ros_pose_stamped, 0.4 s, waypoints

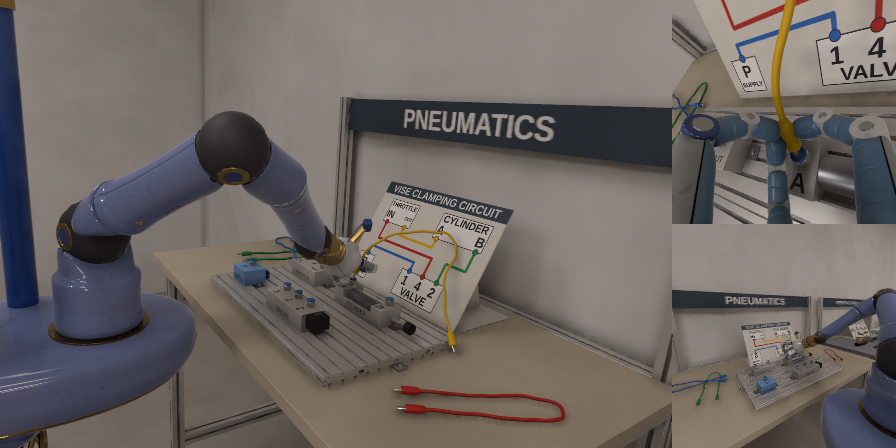R 613 33 101, 75 49 -45, -5 -63 -78, 8, tips 0 -12 131, 12 10 134, -9 -3 129. Base. Camera 5 -887 461, 49 84 -23, 87 -50 6
pose: {position: {x: 0.6135, y: 0.0330, z: 0.1009}, orientation: {x: -0.828, y: 0.199, z: -0.360, w: 0.382}}
gripper: {position: 0.0084}
thumb: {thumb_x: 0.0000, thumb_y: -0.0117, thumb_z: 0.1310}
index: {index_x: 0.0119, index_y: 0.0098, index_z: 0.1340}
middle: {middle_x: -0.0091, middle_y: -0.0026, middle_z: 0.1287}
base: {forward: 0.0000, left: 0.0000, turn_left: 0.000}

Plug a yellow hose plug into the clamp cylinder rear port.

pose: {position: {x: 0.5974, y: 0.0330, z: 0.0969}, orientation: {x: -0.828, y: 0.204, z: -0.354, w: 0.383}}
gripper: {position: 0.0000}
thumb: {thumb_x: 0.0000, thumb_y: -0.0048, thumb_z: 0.1263}
index: {index_x: -0.0025, index_y: -0.0044, index_z: 0.1207}
middle: {middle_x: 0.0013, middle_y: 0.0010, middle_z: 0.1236}
base: {forward: -0.0001, left: 0.0000, turn_left: 0.000}
